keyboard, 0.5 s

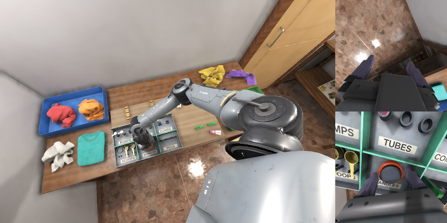R -136 883 171, 0 100 0, 75 0 66, 74. L -316 752 -343, 0 100 0, -87 0 49, 94. Base. Camera 931, 0 90 43, 100 0 0

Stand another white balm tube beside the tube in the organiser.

R> d43 r72 w8 e9 j2 x6
